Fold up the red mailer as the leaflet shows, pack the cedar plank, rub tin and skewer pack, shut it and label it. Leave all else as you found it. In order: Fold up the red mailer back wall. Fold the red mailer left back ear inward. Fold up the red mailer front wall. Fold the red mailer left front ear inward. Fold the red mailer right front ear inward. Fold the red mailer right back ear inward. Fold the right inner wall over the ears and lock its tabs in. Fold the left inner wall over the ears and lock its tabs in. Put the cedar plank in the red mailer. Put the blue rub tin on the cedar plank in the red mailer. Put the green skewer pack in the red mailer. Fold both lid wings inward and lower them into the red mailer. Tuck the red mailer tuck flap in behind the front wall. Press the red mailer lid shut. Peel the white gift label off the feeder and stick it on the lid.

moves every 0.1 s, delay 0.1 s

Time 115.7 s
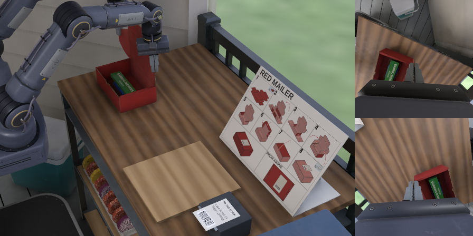C539 R479754636505600503400505496002e422673582 L442754704505600503558495581002e382676652

R483501500503531499500 L491501485499468497500
R483501502503531500500 L493501485498468497500
R483501504503532500500 L494501484498468497500
R484501506504531500500e485493508 L496501484498468497500
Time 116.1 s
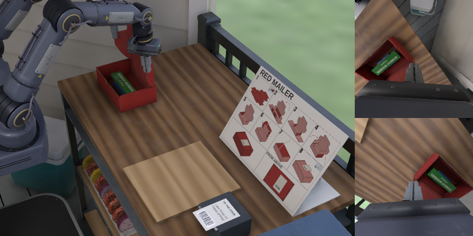C539 R473754637508600504409505542002e416669582 L439754698508600504515495599002e380675642

R485501507504531500500 L497501483498467497500e499502481
R486501508504531500500 L499501484498468497500
R487501509504531500500 L501501484497468496500
R488501511505531500500 L503501485497468496500
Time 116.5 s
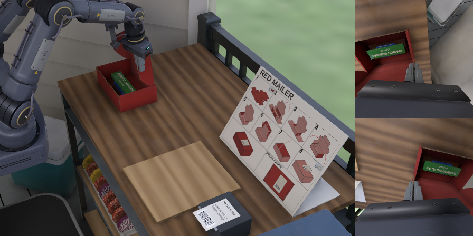C539 R467755640510599506438502579002e409666586 L439755691511599506467498594002e379676633

R489503509506526498500 L502502487498473494500
R488506502507514492500 L496505490502486490500
R487510496508505487500 L490509491506496486500
R488512494509500485500 L488511492508500485500
